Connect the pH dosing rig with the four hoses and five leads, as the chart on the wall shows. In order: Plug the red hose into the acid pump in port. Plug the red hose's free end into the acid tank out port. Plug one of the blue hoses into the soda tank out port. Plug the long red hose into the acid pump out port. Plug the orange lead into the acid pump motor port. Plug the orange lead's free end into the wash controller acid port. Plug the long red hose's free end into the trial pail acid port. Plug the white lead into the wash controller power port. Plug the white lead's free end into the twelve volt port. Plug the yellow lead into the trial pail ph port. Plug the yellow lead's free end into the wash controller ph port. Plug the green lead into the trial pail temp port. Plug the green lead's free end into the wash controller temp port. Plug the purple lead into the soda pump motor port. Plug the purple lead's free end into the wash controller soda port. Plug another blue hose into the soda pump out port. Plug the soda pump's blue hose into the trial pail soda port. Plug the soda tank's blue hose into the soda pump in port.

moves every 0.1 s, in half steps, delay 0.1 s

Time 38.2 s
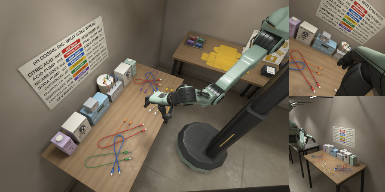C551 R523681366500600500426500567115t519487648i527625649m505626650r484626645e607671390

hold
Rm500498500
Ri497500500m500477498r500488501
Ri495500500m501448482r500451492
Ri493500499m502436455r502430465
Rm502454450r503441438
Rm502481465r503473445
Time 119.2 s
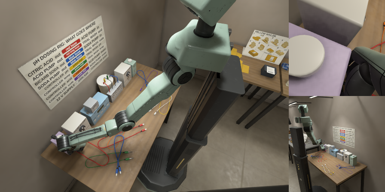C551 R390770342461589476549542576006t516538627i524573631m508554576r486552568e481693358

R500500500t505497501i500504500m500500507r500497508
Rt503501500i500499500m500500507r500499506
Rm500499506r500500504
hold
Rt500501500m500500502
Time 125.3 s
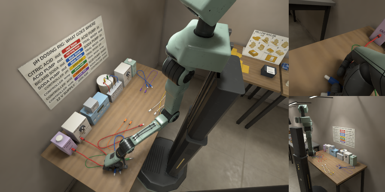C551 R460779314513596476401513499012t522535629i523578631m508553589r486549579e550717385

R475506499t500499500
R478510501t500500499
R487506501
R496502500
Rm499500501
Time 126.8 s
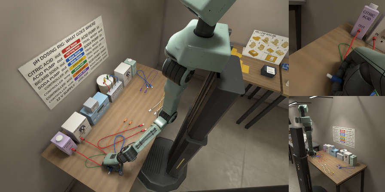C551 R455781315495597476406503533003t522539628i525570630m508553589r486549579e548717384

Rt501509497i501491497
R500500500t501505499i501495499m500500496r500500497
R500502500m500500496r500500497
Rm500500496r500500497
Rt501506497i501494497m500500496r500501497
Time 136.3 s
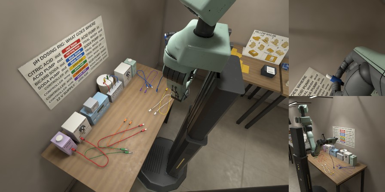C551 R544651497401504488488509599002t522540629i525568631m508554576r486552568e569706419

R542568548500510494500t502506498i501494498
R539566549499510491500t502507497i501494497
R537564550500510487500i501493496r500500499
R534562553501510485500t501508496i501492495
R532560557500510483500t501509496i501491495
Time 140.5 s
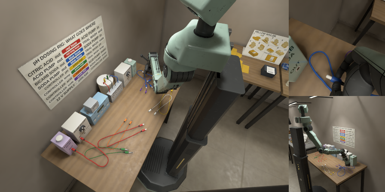C551 R511766529459588476544543579002t522540629i525568631m508554576r486552568e536703431

R479522499
R489512500
hold
hold
hold
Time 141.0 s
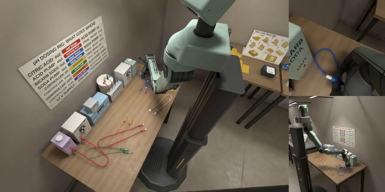C551 R508769529459588476544542579002t522540629i525568631m508554576r486552568e535702432

hold
R481500510499500497500
R463502520498500495500
R454500526496500492500t502505498
R455502524496500494500t501504499
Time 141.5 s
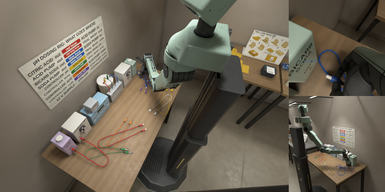C551 R501770532462589474545543579002t522540629i525568631m508554576r486552568e531698437

R463500520t502505498i501495497
R474498512501500498500t501506498i501494497r500500499
R490498505t501505498i501495497
R497498501t501504499i500496498
hold
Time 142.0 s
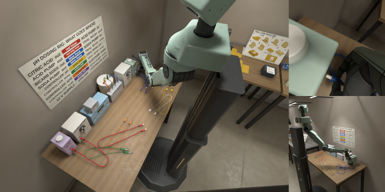C551 R495770535463589473546542578002t522540629i525568630m508554576r486552567e527694442

Rr500500501
hold
hold
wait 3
R496500500
R492500504
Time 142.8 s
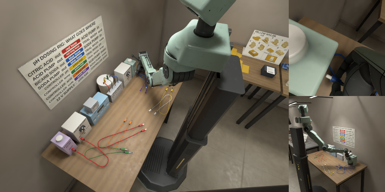C551 R495770535463589473546542578002t522539629i524568631m508554576r486552568e527694442

R487500506
R485500507
R490500505
Rt501505498
hold
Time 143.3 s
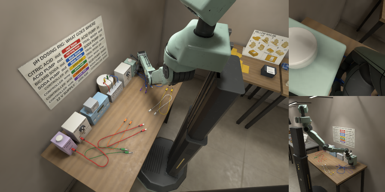C551 R493770537463589473546542578002t522540629i524568631m508554576r486552568e526692444

Rt501506497i501495497
Ri501494497r500500499
Rt501510496i502490495m500499501r500499500
Rt502516492i503485491r500499501
R497498501t503521489i504480487r500500501
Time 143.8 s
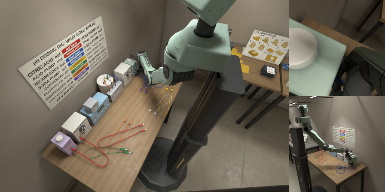C551 R493770537463589473546542578001t522541628i524568631m508554576r486552568e526692444

R492498504m500500499r500501500
R486498508t503521489i503478486r500501499
R482496508
R483496506
R480494508
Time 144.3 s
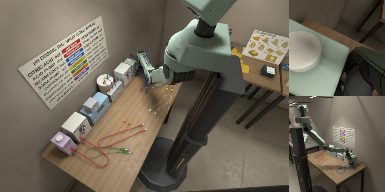C551 R491770537463589473546542578000t521542628i525568631m508553576r486552568e525691445

R478494509501500503500
R472494511
R471492510
R471492510
R471492510
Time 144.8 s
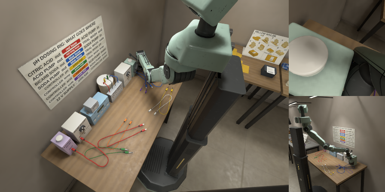C551 R489770538462589473546543578000t519543628i524568632m508553576r486552568e524689447

hold
hold
R492496504t506516491i504482488
R507500498t503506497i502492496
R508502496t499500500i500500501
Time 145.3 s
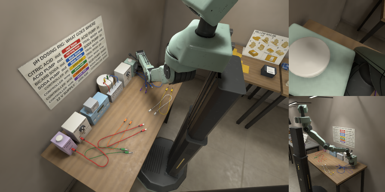C551 R489770539462589474546543578000t518543628i524568632m508553576r486552568e524689447

Rt499500500i500501500
R503502497t499499500i499501500
Ri500501499
Rt500497500i500502500
Rt501493500i499508499m500499503r500499503
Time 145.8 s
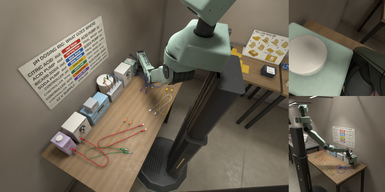C551 R490770538462589474545542578002t517541628i524571632m508553576r486552568e524690446

Rt503490501i499509499m500500507r500497507
Rt504493500i499506499m500498509r500497508
Rt503499500i500501499m500499508r500498507
Rt502503500m499500506r500499505
R498500499r500500503
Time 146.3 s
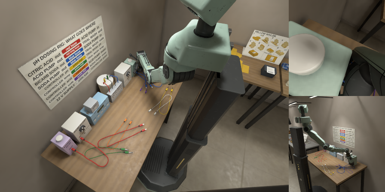C551 R490770538462589474545542578013t521533629i523579631m508552586r487548577e525690446

R496500499m500501502
Rr500500501
R500498500m500500501
R508488501
R520476503
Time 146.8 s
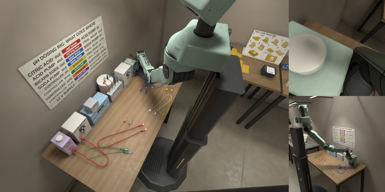C551 R490770538462589474545542578011t522535629i523578630m508553589r487548580e524690446

R534466500
R544462495
R543466493
R534472494500498500500
R522484487501486498500
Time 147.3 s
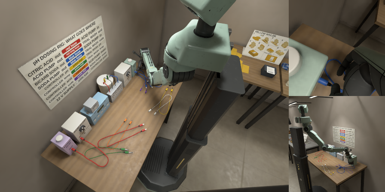C551 R499761538462589474546542578011t522535629i523578630m508552589r487548580e529694443

R513492477505474498500
R510498463510456497500
R510500450512442496500
R511500442513434499500
R510502440515430501500
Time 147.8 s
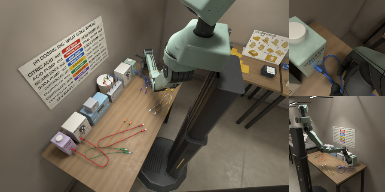C551 R504759528476592470513534593011t522535629i523578630m508552589r487548580e534703430

R509502441514430503500
R509502441513430505500
R508502443512432507500
R509502441512432509500
R510500446509434510500
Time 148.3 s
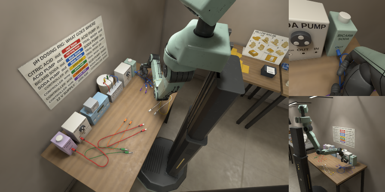C551 R507759513492596472456521587011t522535629i523578630m508552589r487548580e539709420

R507500453507446509500
R504500467504462508500
R502502484500480504500
hold
hold
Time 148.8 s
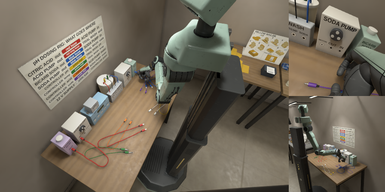C551 R509760503496597477422512561011t522535629i523578630m508552589r487548580e542710416

hold
B498500503
B494500509
B489500518
B484500526
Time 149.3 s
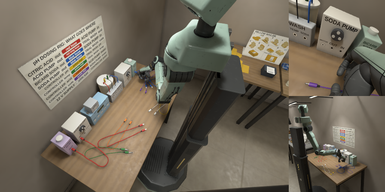C551 R509760502497597476421512560011t522535629i523578630m508552589r487548580e542710416

R501498498 B480499534
B476499540
R498500499 B472499545
B469499551
B466498557
